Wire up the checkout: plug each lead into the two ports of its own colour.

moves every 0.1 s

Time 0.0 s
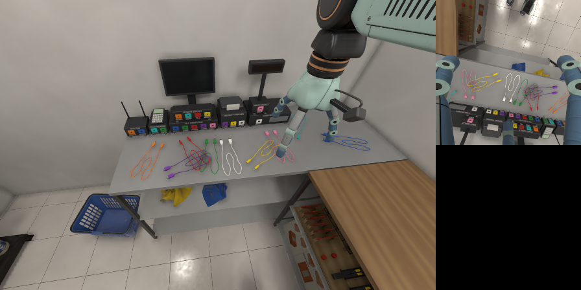C547 R546571327500600501401500516142t500418647i571541647m429541647e552510239 E509547

Rt500501500i499499500m501499500
Rt500506500i492495501m508495501
Rt500525506i476486506m524486506
Rt500544506i470483505m530483505
Rt500545503i470483502m530483502
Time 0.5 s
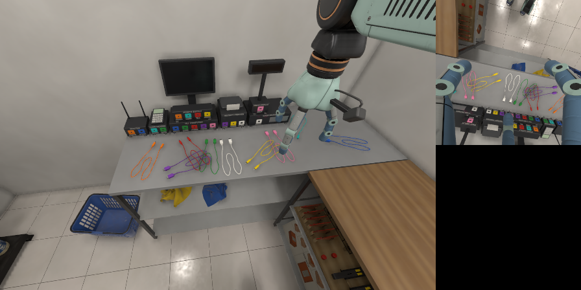C547 R546571327500600501401500516102t500442652i552530651m448530651e552510239 E509547

Rt500548493i474485499m526485499
Rt500547481i481489496m519489496
Rt500544472i487492495m513492495
Rt500537462
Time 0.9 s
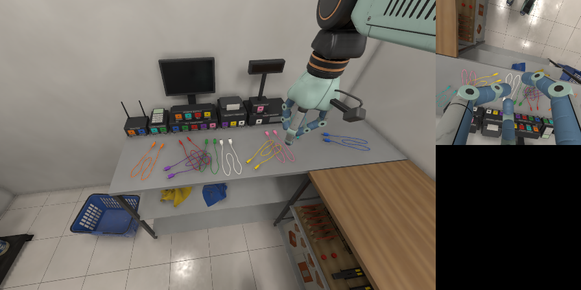C547 R546571327500600501401500516024t500503636i525514649m475514649e552510239 E509547

Rt500526468
Rt500514480
Rt500505490i499500500m501500500
hold
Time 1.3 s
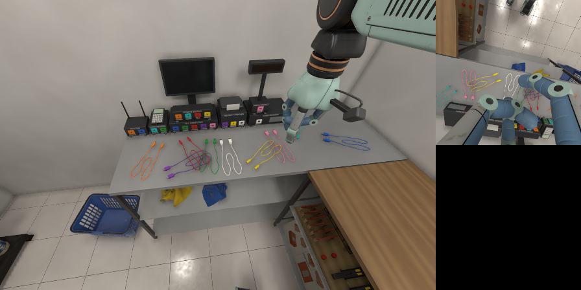C547 R546571327500600501401500516036t500528605i522512646m478512646e552510239 E509547

Rt500500497
B501501501
B505505503
B510510507
B515515511
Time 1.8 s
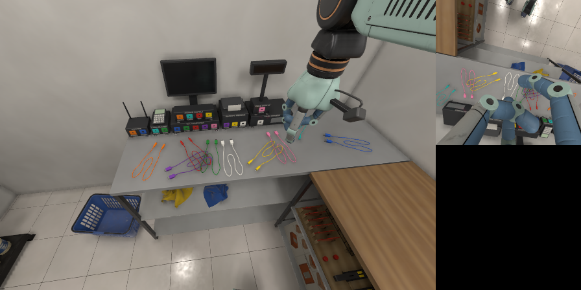C547 R546571327500600501401500516035t500528601i521512647m479512647e551510240 E509547

B520520514
Rt500500501 B524524516
B528528519
B531531522
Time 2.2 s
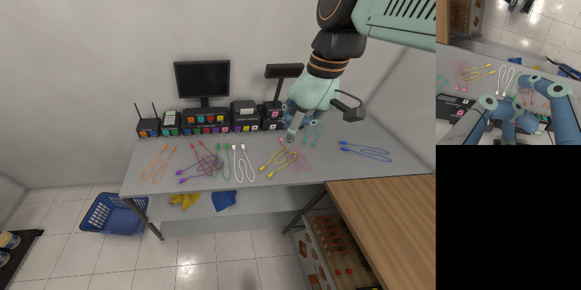C547 R546571327500600501401500516036t500528602i521512647m479512647e551510240 E509547

B533534523
B535536524
B537538526
B538538527
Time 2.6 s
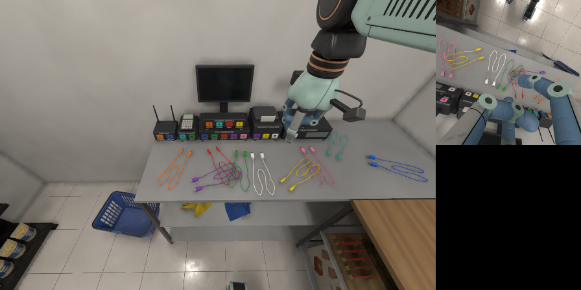C547 R546571327500600501401500516036t500528602i521512647m479512647e551510240 E509547

B537538526
B536537525
B534536524
B533534523
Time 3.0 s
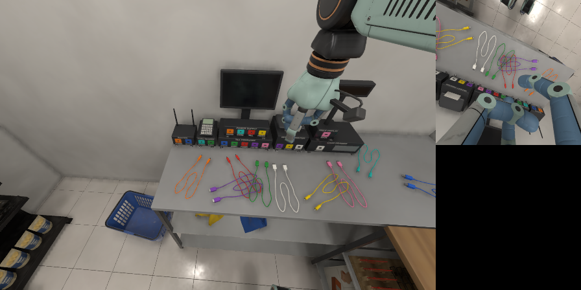C547 R546571326500600501401500516036t500528602i521512647m479512647e552510239 E509547

B531531522
B528528520
B524524517
B520520514
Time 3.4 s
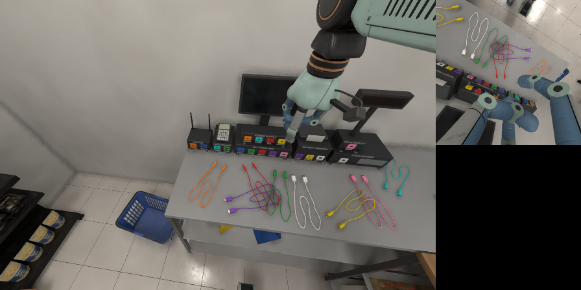C547 R546571326500600501401500516035t500528602i521512647m479512647e551510240 E509547

B515515511
B511511507
B506506504
hold
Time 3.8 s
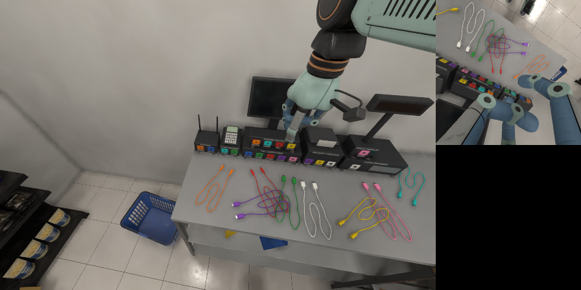C547 R546571326500600501401500516036t500528602i521512647m479512647e552510239 E509547

hold
hold
hold
hold
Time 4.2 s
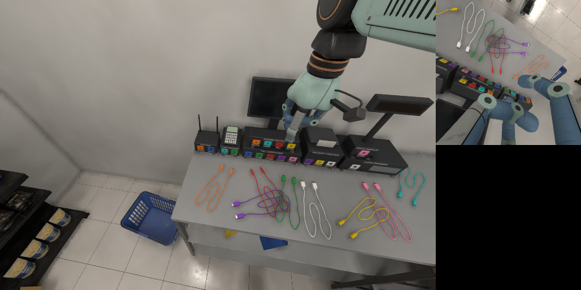C547 R546571327500600501401500516036t500528602i521512647m479512647e551510240 E509547

hold
hold
hold
hold
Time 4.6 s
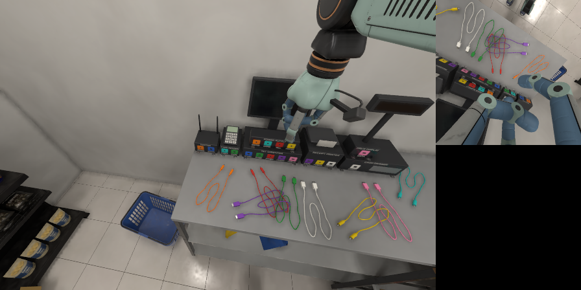C547 R546571327500600501401500516035t500528602i521512647m479512647e552510239 E509547

hold
R500501500
R500506500e500505500
R500511500e500512500
R500516499e500519500
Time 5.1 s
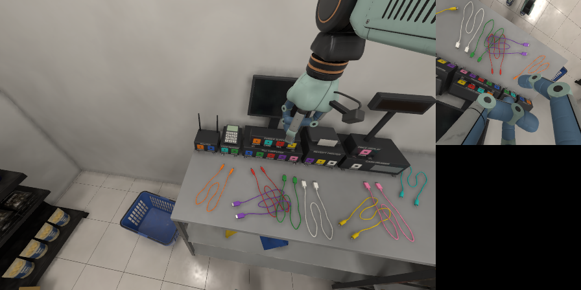C547 R546572326500600501401500516036t500528602i521512647m479512647e551509239 E509547

R500518498500500500500e500523500
R500521499e500524500
R500526501e500523500
R500524501e500521500
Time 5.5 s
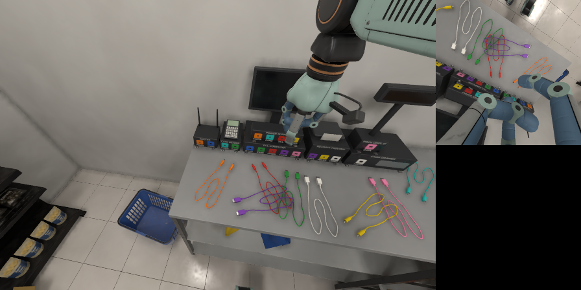C547 R546572326500600501401500516036t500528602i521512647m479512647e552509239 E509547

R500521500e500520500
R500519500e500520500
R500520500e500520500
R500519501e500520500
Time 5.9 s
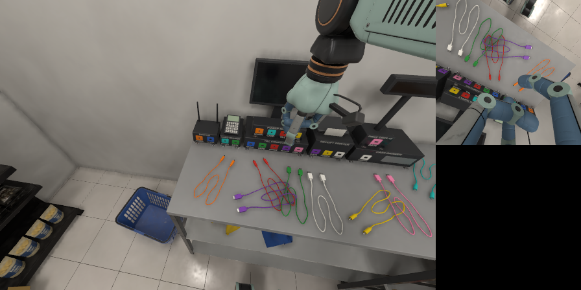C547 R546572325500600501401500516035t500528602i521512647m479512647e552510239 E509547

R500520501e500520500
R500520500e500520500
R500520500e501520500
R500521501e501520501
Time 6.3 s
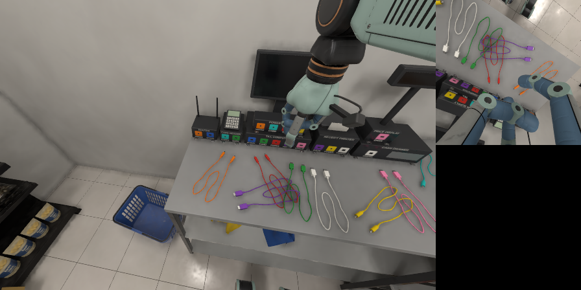C547 R546573325500600501401500516036t500528602i521512647m479512647e552510238 E509547

R500521501e501520501
R500521500e501520500
R500522500e501521500
R500521501e501521501
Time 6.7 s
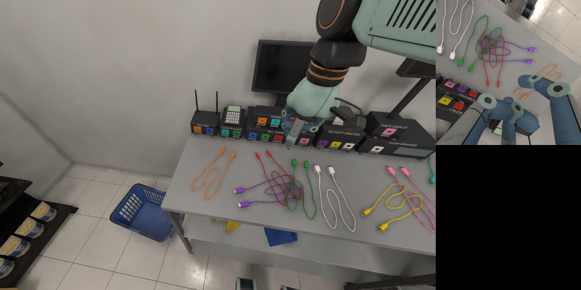C547 R545573323500600501401500516035t500528603i521512647m479512647e552510236 E509547

R500521501e501521501
R500520500e502521500
R500519500e502521500
R500519500e502522500
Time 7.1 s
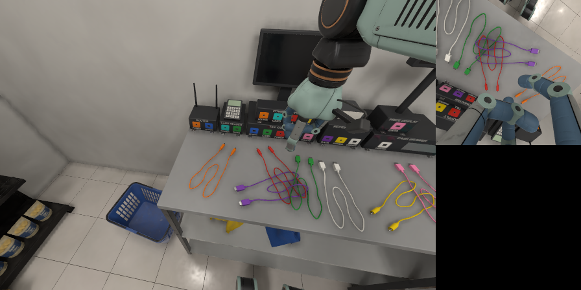C547 R545572321500600501401500516036t500528602i521512647m479512647e552509234 E509547

R500521500e502522500
R500520500e502522500
R500517499e502522499
R500513499e502521499
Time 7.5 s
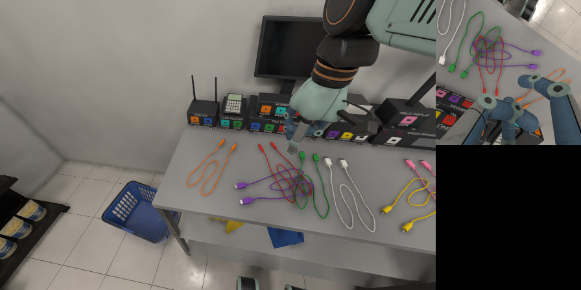C547 R544570317500600501401500516035t500528602i521512647m479512647e552509230 E509547

R500509499e502514499
Re501505499
hold
hold
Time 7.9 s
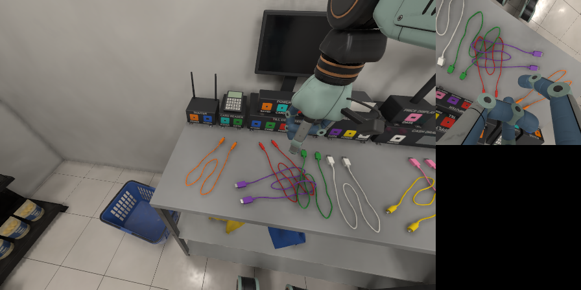C547 R544568316500600501401500516036t500528602i521512647m479512647e553510229 E509547

hold
hold
E499500
E484500
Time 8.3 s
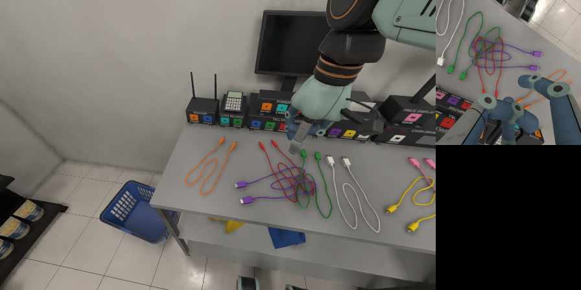C547 R544569316500600501401500516036t500528602i521512647m479512647e553510229 E509547

E455500
E424500
E404500
E404500
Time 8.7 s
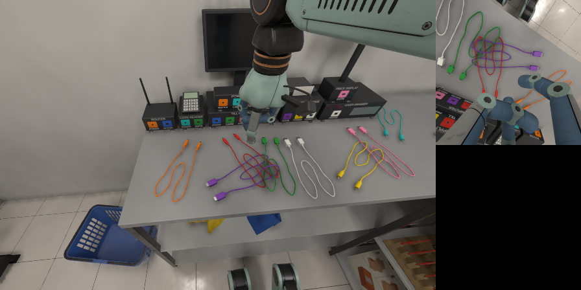C547 R515569326500600501401500485035t500528602i521512647m479512647e550510246 E491547

E425500
hold
hold
hold
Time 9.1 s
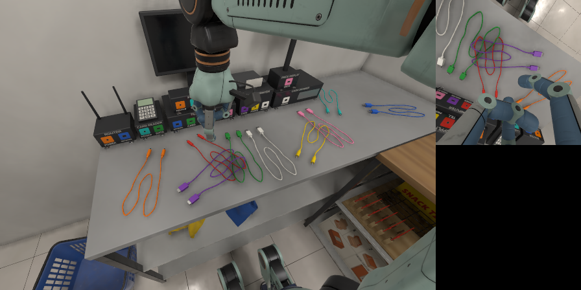C547 R496569328500600501406500466036t500528602i521512647m479512647e546510256 E480547

hold
hold
hold
hold
R499504506500503501500
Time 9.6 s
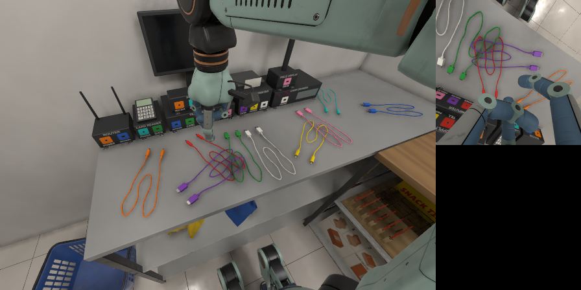C547 R495569328500600501406500465035t500528603i521512647m479512647e546510257 E479547

R497510513500507501500
R494520526499515503500
R491528536499523505500
R490534544500528506500
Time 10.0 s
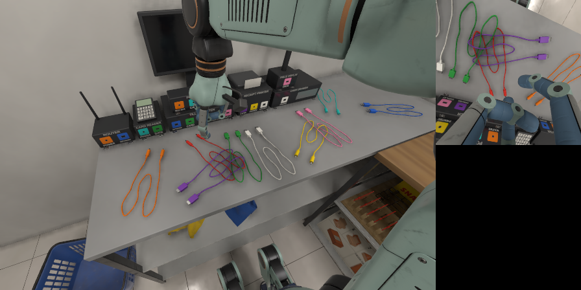C547 R493577338495600500401495486036t500528602i521512647m479512647e541512264 E479547

R490536547500530506500
R489537549501532507500
R489537549502532507500
R489536547503531506500
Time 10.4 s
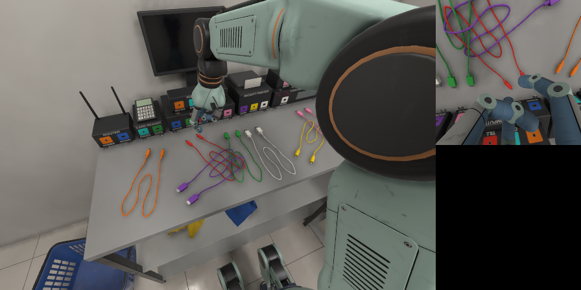C547 R488592359486599504406486532035t500528602i521512647m479512647e534518279 E479547

R489536544504529505500
R491534534504524505500
R494528522503517504500
R497520512502510502500
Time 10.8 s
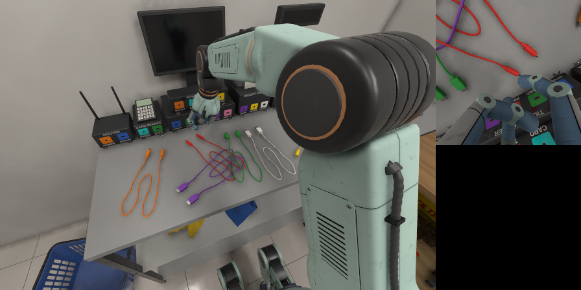C547 R484606374483598513424478561035t500528602i521512647m479512647e530524289 E479547

R499513504
R500507500501501500500
hold
R500500500
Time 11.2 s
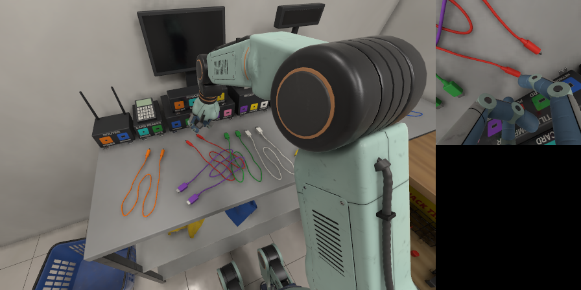C547 R484610375483597515426477564036t500528602i521512647m479512647e529525290 E479547

hold
hold
R499502499
R499504498
R499504498
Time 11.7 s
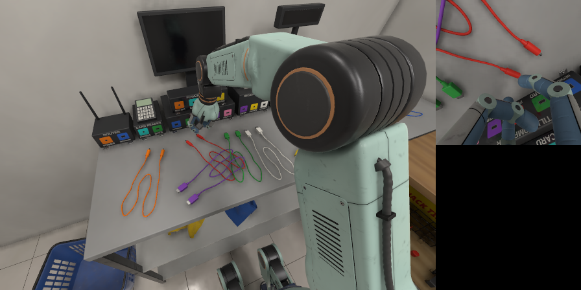C547 R484611375483597515426477564035t500528603i521512647m479512647e529525290 E479547

R499504498
R499504498
R499504498
R499504498
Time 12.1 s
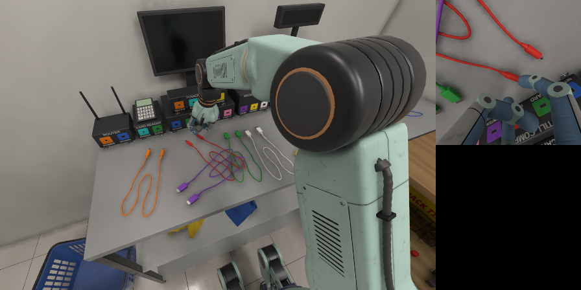C547 R483612374483597515426477564036t500528602i521512647m479512647e529525290 E479547

R499504498500499500500
R499504498
R499505498
R499505498
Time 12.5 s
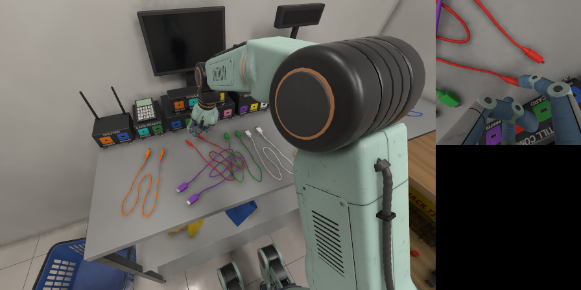C547 R483614373483597515426477563035t500528602i521512647m479512647e529525290 E479547

R499504498
R500504498
R500505499
R500505500
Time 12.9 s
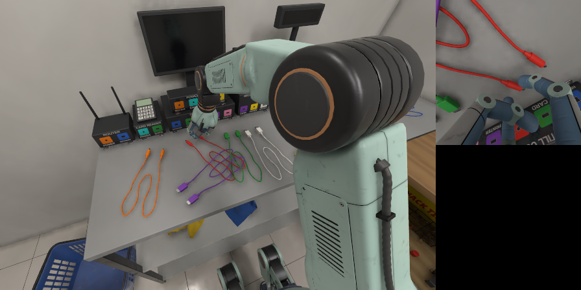C547 R483616372483597515426477563035t500528602i521512647m479512647e529525290 E479547

R500505501
R500505500
R500505500
R500504500
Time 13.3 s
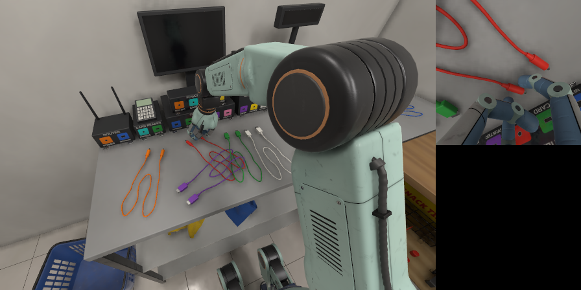C547 R483618372483597515426477563036t500528602i521512647m479512647e528526290 E479547

R500504500
R500504500
R500504500
R500500500
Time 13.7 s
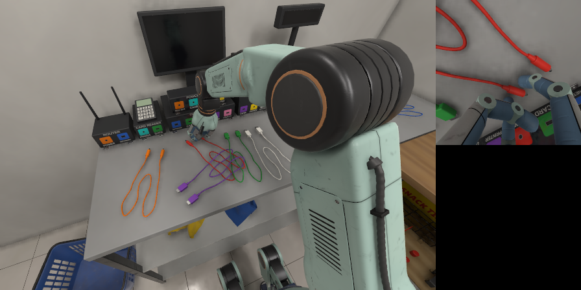C547 R483620373483597515426477563035t500528602i521512646m479512646e528526291 E479547

hold
hold
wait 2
Rm499500500
Rm499500501
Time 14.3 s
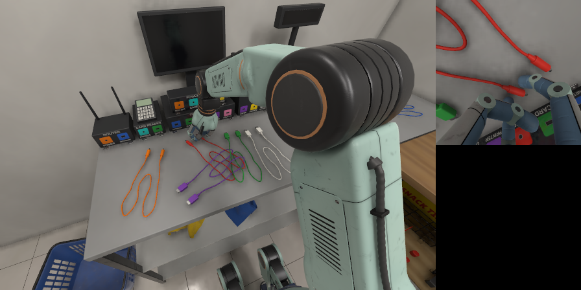C547 R483620373483597515426477563036t500528602i521512647m479512647e528526291 E479547

R500499500
hold
R500499500
Rm501500499
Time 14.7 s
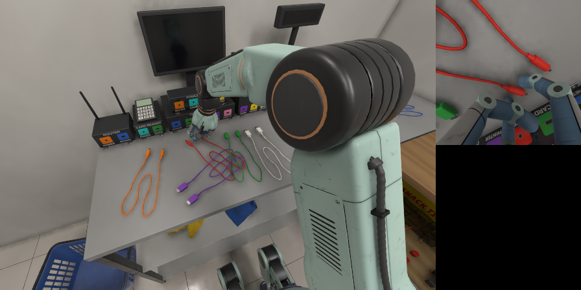C547 R483619373483597515426477563036t500528602i521512647m478513647e528526291 E479547

hold
hold
Ri489494500m510494500
Ri480488493m520488493
Ri479488492m521488492
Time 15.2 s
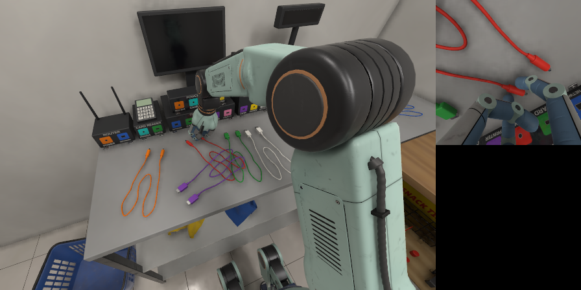C547 R483619373483597515426477563023t500528603i513508646m486508646e528526291 E479547

Ri484490491m517490491
Ri477489484m523490484
Ri476492483
Ri476495484m523494485
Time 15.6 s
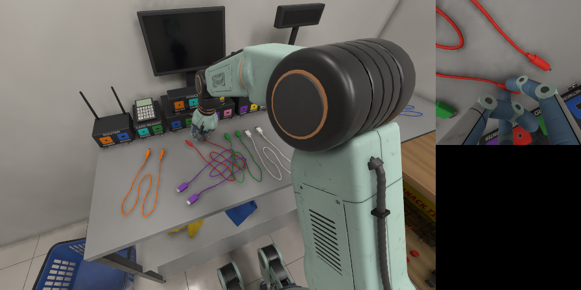C547 R483619373483597515426477563016t500528603i510498643m490498643e528526291 E479547

Ri477498486m523497486
hold
hold
R500494500
R500487500500501500500
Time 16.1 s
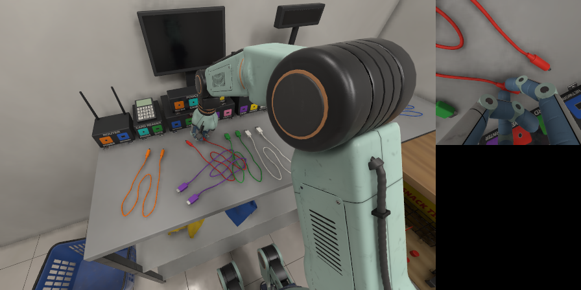C547 R483618372483597515426477563016t500528602i510498643m490498643e528526290 E479547

R502480500500506500500
R504477501501513501500
R510483503501520501500
R514491505501524501500
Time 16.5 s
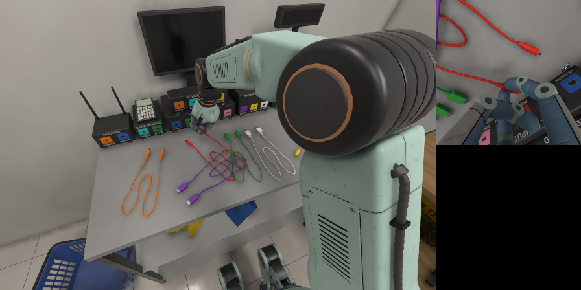C547 R485610373485597519439476575016t500528602i510498643m490498643e530523287 E479547

R512498509501525500500
R507502513501523500500
R500506519501516500500
R495508522501508500500
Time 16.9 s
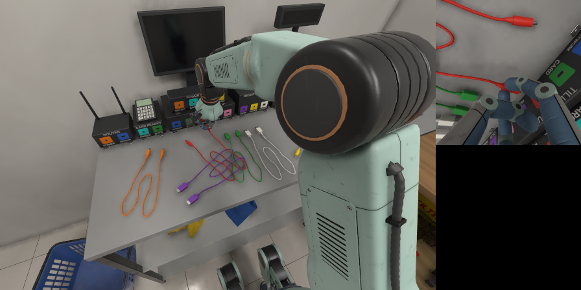C547 R488610379491597524466475590016t500528602i510498643m490498643e529525289 E479547

R495507518
R496504512
R498501506
hold
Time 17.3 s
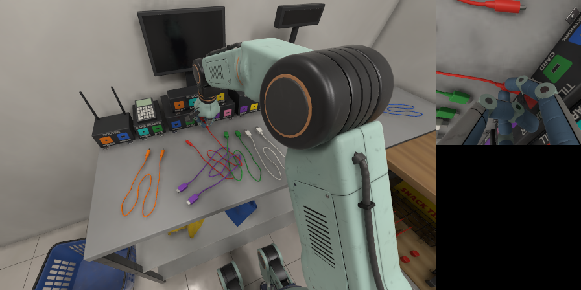C547 R487612384492597524468474591016t500528602i510498643m490498643e527528294 E479547

hold
hold
R498500505500501500500
R496500509
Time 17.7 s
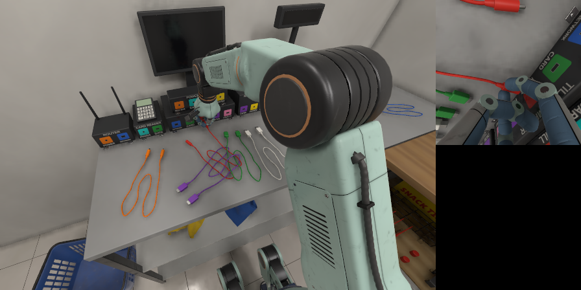C547 R486612385492597525468474591016t500528603i510498643m490498643e527529294 E479547

R497501508
R498500505
R499499505
R498500505
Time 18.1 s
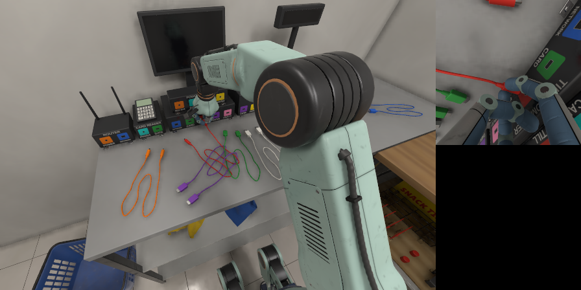C547 R485612388492597524469474591016t500528602i510498643m490498643e526531297 E479547

R498500504
R498500504
R499500504
R499500503500500501500
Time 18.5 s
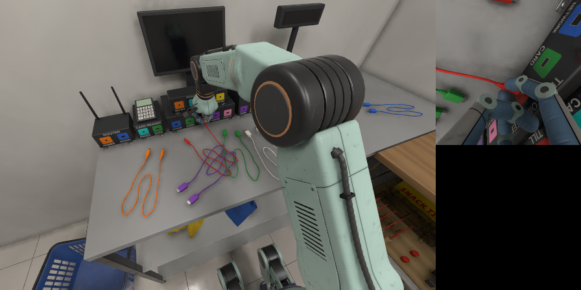C547 R485612390492597524469474591016t500528602i510497643m490498643e525532298 E479547

R499499503501500501500
R499499503502500501500
R499500503
R499500502
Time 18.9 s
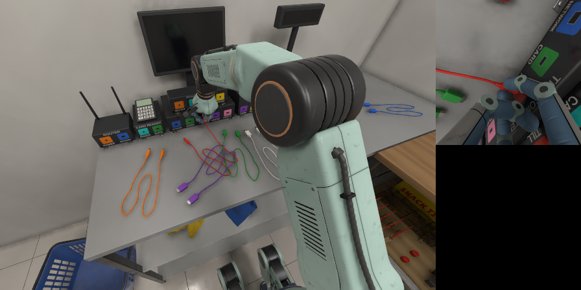C547 R484612391491596526469473591017t500528602i510496643m490496643e525532298 E479547

hold
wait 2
R499500502
R499500503501500500500
R498500503
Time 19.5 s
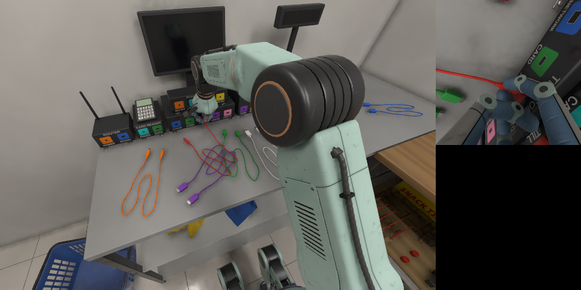C547 R484612391491596526469473591017t500528602i510495642m490496642e525532298 E479547

R497500502
R498500503502500501500
R500501504
R502500504
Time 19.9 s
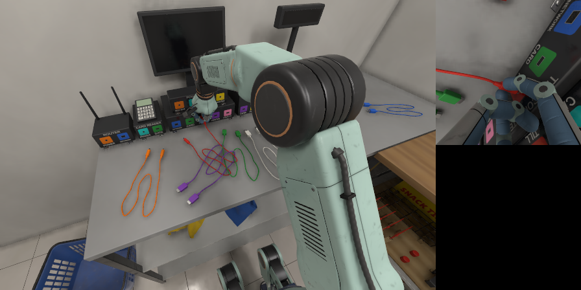C547 R484612391490596527469471591018t500528602i510495642m490494642e525532298 E479547

hold
R500499503501500500500
R498499502
R497499502
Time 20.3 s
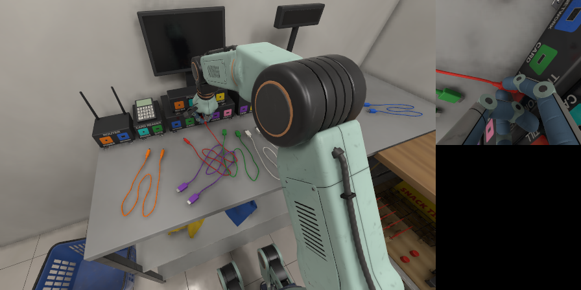C547 R484612392490596528469471590018t500528602i510494642m490494642e525532298 E479547

R497500502
R498501503
R500501503501500501500
hold
